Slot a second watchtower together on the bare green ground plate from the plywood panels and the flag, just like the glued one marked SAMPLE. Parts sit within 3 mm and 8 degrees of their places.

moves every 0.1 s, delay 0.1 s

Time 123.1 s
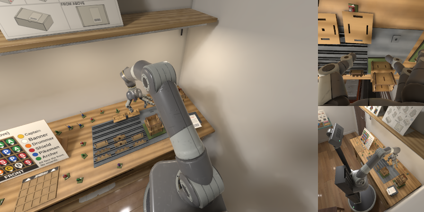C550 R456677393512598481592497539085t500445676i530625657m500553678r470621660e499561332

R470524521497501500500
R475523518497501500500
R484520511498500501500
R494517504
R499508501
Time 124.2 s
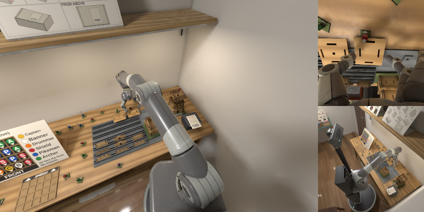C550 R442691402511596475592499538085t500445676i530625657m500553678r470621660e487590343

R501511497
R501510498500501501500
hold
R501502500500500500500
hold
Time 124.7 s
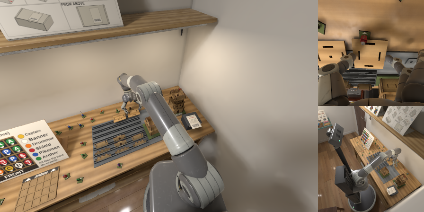C550 R443695401510596475593500537085t500445676i530625657m500553678r470621660e488591343

R500500499t500505500m500495500r500504497
hold
Rt500505500m500495500
Rt500505500m500495500
Rt500505500m500495500
Rt500505500m500495500
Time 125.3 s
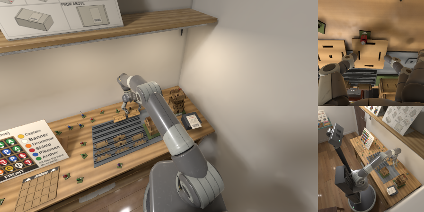C550 R443695401510596475593500537077t500449676i530625657m500549678r470624657e488591343

Rt500505500m500495500
R500501500t500500501m500495500
Rm500495500
Rt500504499m500495499
Rt500513498i500495505m500482497r500495504
Rt500521496i500493506m500470493r500493506
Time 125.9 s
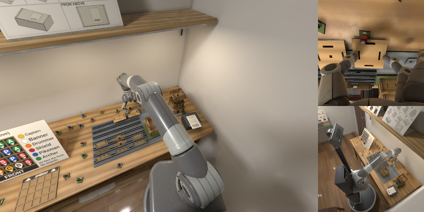C550 R443695401511596475593499537071t500451676i530625657m500545678r470625657e487591343

Rt500524495i500493506m500465491r500493506
Ri500492506r500492506
Ri500492506r500492506
Ri500492506r500492506
Ri500492505r500492505
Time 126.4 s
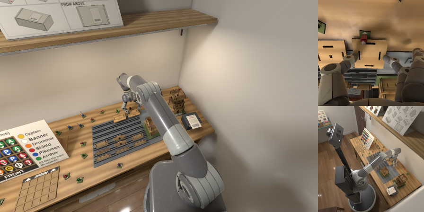C550 R443695401511596475593499537070t500451676i530615665m500545678r470614666e487591343

R500495500i500492505r500492505
R500485500i500492505r500493504
R501469499500499500500i500492504r500493504
R503454497500497501500
R508448493500492502500i500496502r500495502
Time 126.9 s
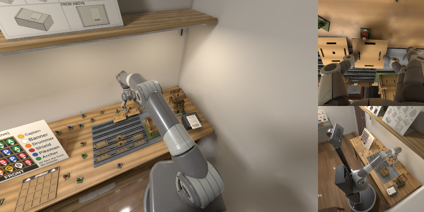C550 R443688401511596475593499538070t500452676i530602673m500545678r470603673e488587342

R515449487501485502500i500495502
R521459482501479503500r500497501
R525474478501475504500r500496502
R527487476501473504500e527460481
R527491476501473504500
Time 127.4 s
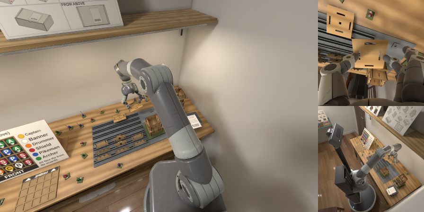C550 R452665393512598481576503565070t500452676i530595676m500545678r470597675e498561332

R526491476501474504500
R526491476501473505500
R527492477501473505500
R528492477501474504500
R527492476502474504500
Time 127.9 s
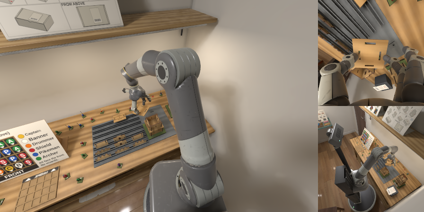C550 R467661380510599491532506595071t500451676i530595676m500546678r470594677e513543319

R527492476502474505500
R527492477501474504500
R527493478501474504500
R524497479501476504500
R521503482501480503500
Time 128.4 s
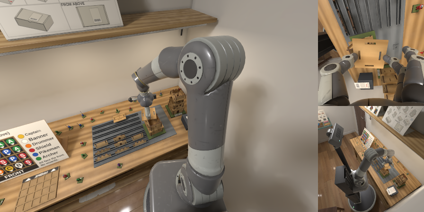C550 R482657367504600499480502598071t500451676i530595676m500546678r470594677e526530302

R515509488500486502500
R507515494499493501500
R502514498
hold
hold
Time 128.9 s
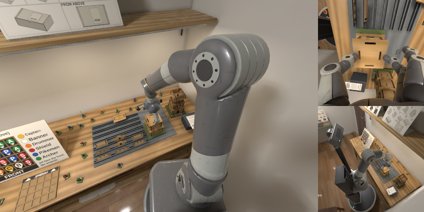C550 R488662361500600500458500591071t500451676i530595676m500546678r470594677e530529298

hold
hold
R501500500
R502501500
R501502500501500501500
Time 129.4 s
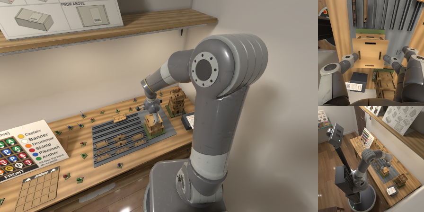C550 R489662361500600500459500591071t500451676i530595676m500546678r470594677e529529298

R500503500
R500503499
R500504499
R500505500
R501504500
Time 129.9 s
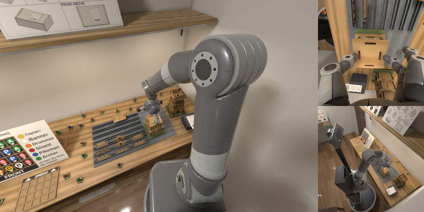C550 R489664361499600501459499591071t500451676i530595676m500546678r470594677e530529299

R501503500
hold
hold
R500500500
hold
hold
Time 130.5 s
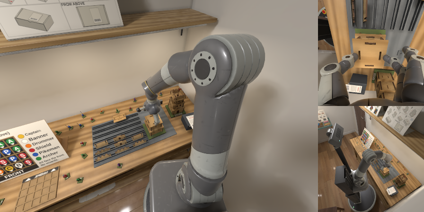C550 R489665362499600500459500591071t500451676i530595676m500546678r470594677e529529300

hold
Rt500522496i500501500m500467491r500502499
R500501500t500511498i500511494m500482496r500512494
Rt500495500i500517491m500503500r500523486
Rt500488500i500522487m500513500
Rt500487500i500519487m500515500r500516489
Rt500487499i500512490m500514499r500512491
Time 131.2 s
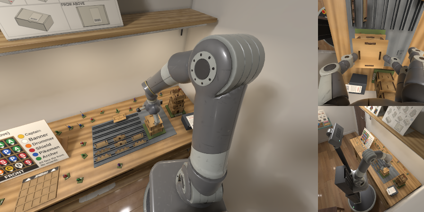C550 R489665362499600500459499591073t500450676i530608670m500546678r470609668e529529300

Rt500490499m500505499
Ri500505496
Rt500499500i500503497m500499500
Rt500503500
R500499500t500504500i500505496
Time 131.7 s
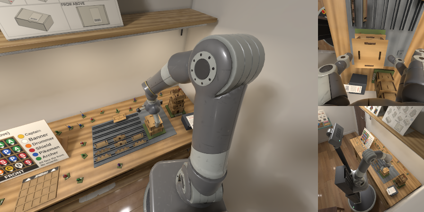C550 R489665362499600501459499591102t500435676i530620661m500560678r470625657e529529300

Ri500505496
R500496500
R500486500i500504496
R492481497
R475486490
